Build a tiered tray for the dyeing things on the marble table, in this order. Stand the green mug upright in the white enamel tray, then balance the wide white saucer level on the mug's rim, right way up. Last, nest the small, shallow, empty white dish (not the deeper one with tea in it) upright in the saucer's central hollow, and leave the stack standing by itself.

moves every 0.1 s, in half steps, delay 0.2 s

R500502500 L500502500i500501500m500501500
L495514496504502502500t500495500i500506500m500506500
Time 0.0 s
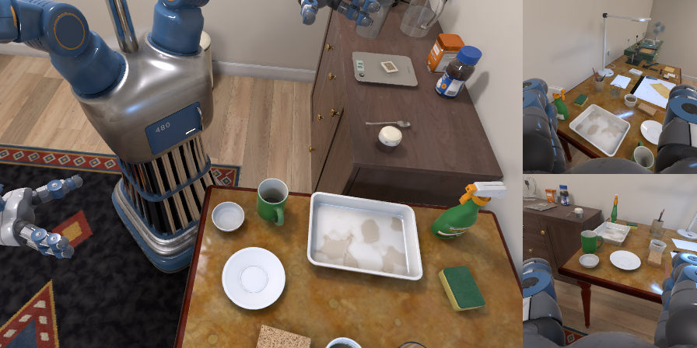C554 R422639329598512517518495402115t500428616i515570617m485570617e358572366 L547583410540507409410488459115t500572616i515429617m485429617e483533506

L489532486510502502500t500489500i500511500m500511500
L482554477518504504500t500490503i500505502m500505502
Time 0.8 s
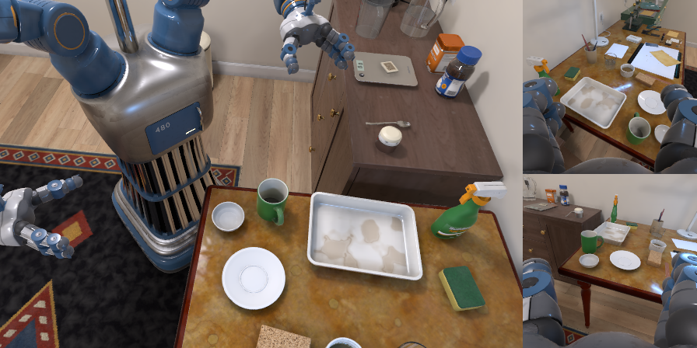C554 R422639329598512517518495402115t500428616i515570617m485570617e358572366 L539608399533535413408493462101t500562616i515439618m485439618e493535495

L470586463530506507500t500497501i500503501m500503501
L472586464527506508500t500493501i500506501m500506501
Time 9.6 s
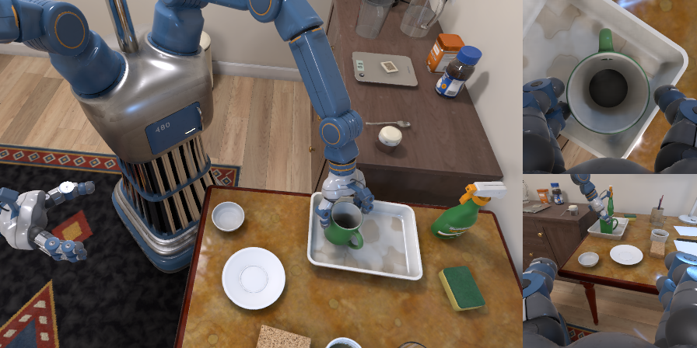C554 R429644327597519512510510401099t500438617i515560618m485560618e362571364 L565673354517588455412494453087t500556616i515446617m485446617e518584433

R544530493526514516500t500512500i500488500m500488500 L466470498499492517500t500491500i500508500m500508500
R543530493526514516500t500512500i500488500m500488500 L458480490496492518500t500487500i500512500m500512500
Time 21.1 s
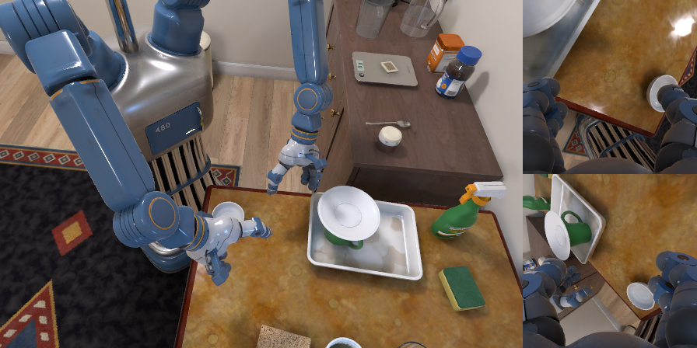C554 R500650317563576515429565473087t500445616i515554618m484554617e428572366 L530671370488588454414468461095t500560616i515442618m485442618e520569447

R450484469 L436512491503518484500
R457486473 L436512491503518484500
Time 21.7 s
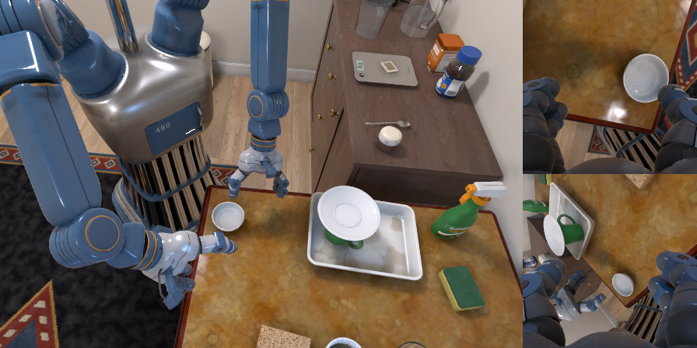C554 R485645308563576515429565473087t500445616i515554618m484554617e421571363 L508674367495590458403485480095t500560616i515442618m485442618e505564435

L444514493504516486500
L455514493503512488500
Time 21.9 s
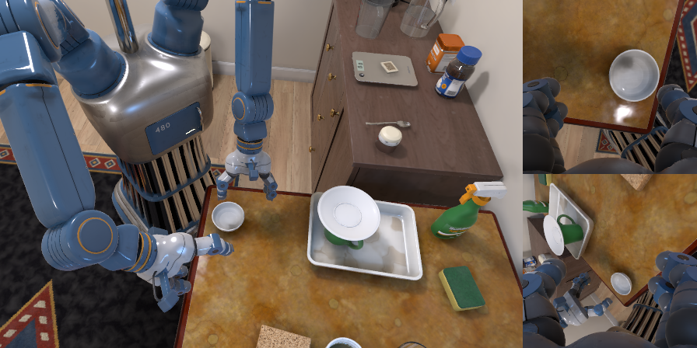C554 R485645308563576515429565473087t500445616i515554618m484554617e421571363 L501676366498591459401492487095t500560616i515442618m485442618e498562431

L467518496502510490500
L477520498501508492500
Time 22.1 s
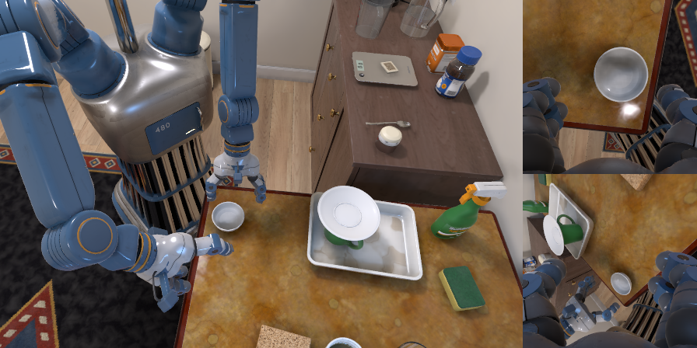C554 R485645308563576515429565473087t500445616i515554618m484554617e421571363 L497677365499592460401495491095t500560616i515442618m485442618e494562429

L489514500500506496500
hold
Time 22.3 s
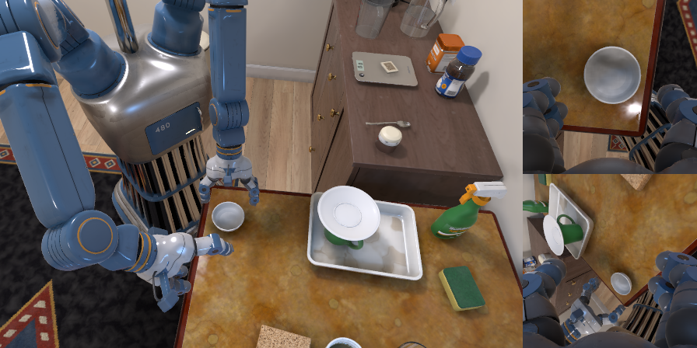C554 R485645308563576515429565473087t500445616i515554618m484554617e421571363 L494679365502592461400500495095t500560616i515442618m485442618e488563425

L499502502
hold
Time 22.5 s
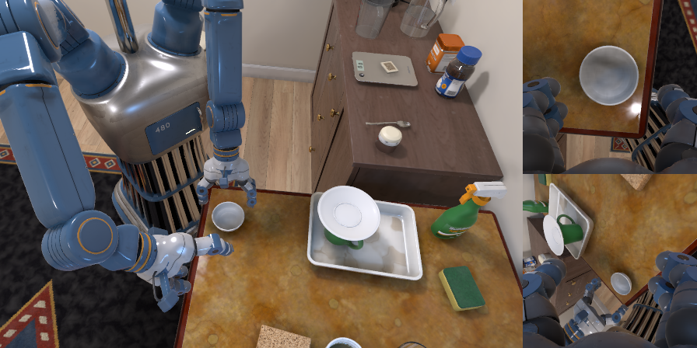C554 R485645308563576515429565473087t500445616i515554618m484554617e421571363 L493679365502592460400500496095t500560616i515442618m485442618e488563425

hold
hold
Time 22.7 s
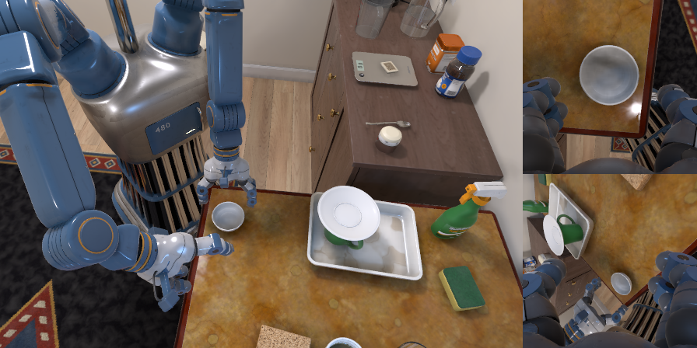C554 R485645308563576515429565473087t500445616i515554618m484554617e421571363 L493680365502592460400500496095t500560616i515442618m485442618e488563425

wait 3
L501520492
L500538485t500498500i500502500m500502500
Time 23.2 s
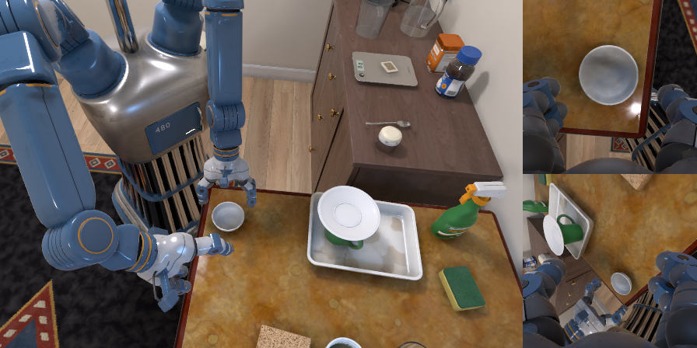C554 R485645308563576515429565473087t500445616i515554618m484554617e421571363 L493680365502592460400500496095t500560616i515442618m485442618e488563425

R500504500 L501546483i500501500m500501500
L502546481t500496500i500503500m500503500
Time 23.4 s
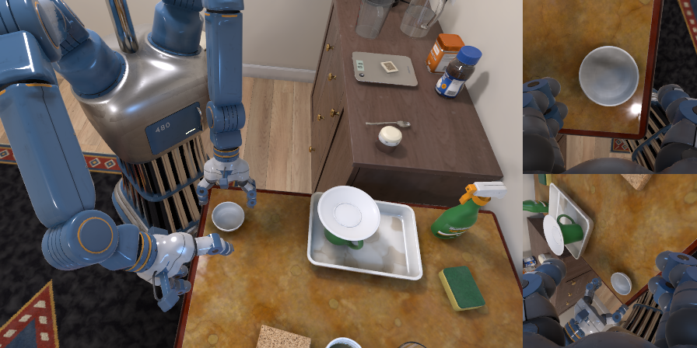C554 R485645308563576515429565473087t500445616i515554618m484554617e421571363 L493682364502592460400500496095t500560616i515442618m485442618e488567422

L500538485t500499500i501500500m500501500
L500530489t500497500i500502500m500503500
